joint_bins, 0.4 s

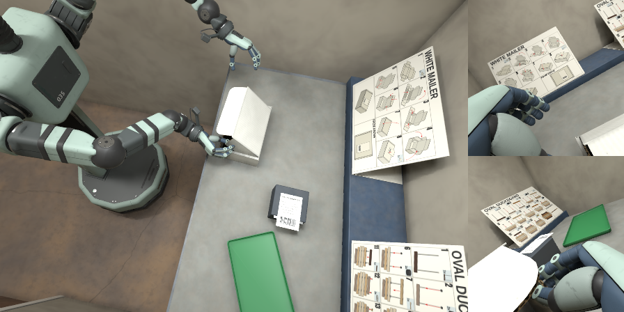R joints 82 -2 70 68 43 82 58, 667 18 925, 91 37 -16, 38 -93 1, 1, tips 13 36 104, 19 48 105, 3 51 103, -10 54 101. L joints 143 13 -14 93 -28 3 6, 644 257 1055, 29 -39 -87, -96 -14 -26, 67, tips 12 0 105, 18 -79 105, 3 -79 105, -11 -80 102. Torso joints 704. Base. Camera 736 -357 1744, -5 38 -92, 96 26 5

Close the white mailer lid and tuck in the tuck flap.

128 128 127 128 128 128 128 0 128 128 128 128 128 128 128 128 128 128 128 128 126 122 158 121 161 108 107 215 128 129 128 128 128 128 128 128 128 128 128 128 128 128 128 128
